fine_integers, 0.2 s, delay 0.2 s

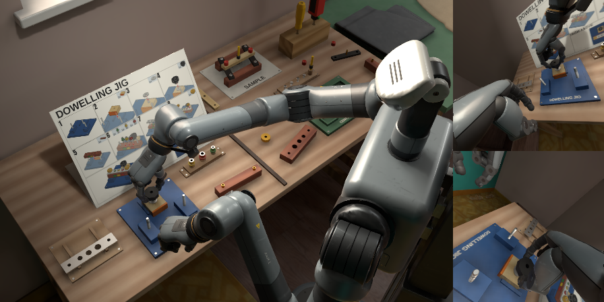R 616 121 71, 0 -1 -100, 36 93 -1, 19, tips 16 21 123, 25 68 125, 6 44 63, -14 43 57. L 440 249 126, 0 -1 -100, -99 -15 0, 9, tips 17 -29 123, 25 -64 125, 6 -44 75, -13 -41 66. Base. Camera 55 770 1226, 29 -58 -76, -89 -46 1
61564,12138,7088,5776,30832,-101,1904,1622,2067,12348,2542,6794,12494,560,4447,6322,-1359,4322,5661,44035,24898,12578,23758,-20492,70,855,1692,-2878,12316,2502,-6376,12506,560,-4389,7506,-1316,-4075,6642,0,0,0

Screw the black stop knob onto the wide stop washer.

61585,12152,6552,5779,30827,-101,415,1912,3396,12088,2443,5493,12152,560,4449,6314,-1351,4330,5663,44028,24877,12588,23758,-20493,69,916,1732,-2872,12366,2526,-6352,12485,560,-4393,7454,-1341,-4041,6624,-5,-1,0
